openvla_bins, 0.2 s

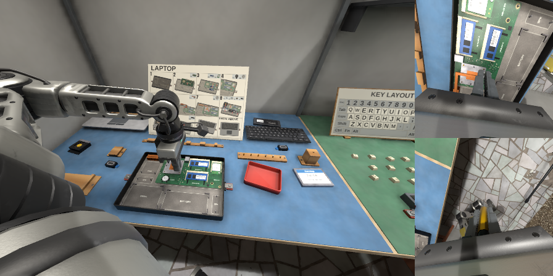R 381 211 101, 0 78 63, 52 54 -67, 16. L -95 89 479, 1 78 63, -10 63 -77, 4. Base. Head 36 39. Camera 423, 0 -78 -63

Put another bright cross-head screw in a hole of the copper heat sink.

128 128 128 128 128 128 0 128 136 135 128 127 127 0 128 128 128 128 128
